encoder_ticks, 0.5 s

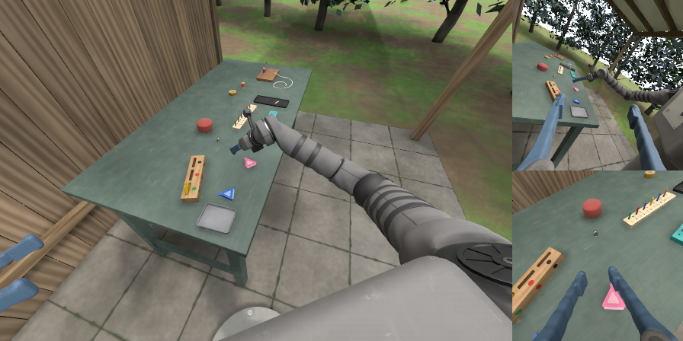R joints 46 32 -47 93 -162 74 1, 706 -148 91, 63 27 -72, 38 -93 -2, 44. L joints -28 29 52 133 -81 94 -61, 307 303 287, 48 -87 -7, -81 -47 36, 124. Camera 95 -24 625, 64 -21 -74, -31 -95 0
2574,2410,1510,3101,207,2893,2061,44,1731,2375,2636,3567,1122,3114,1359,124

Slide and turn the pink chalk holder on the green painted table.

2619,2427,1391,3038,179,2833,2225,44,1732,2375,2636,3566,1122,3114,1359,124
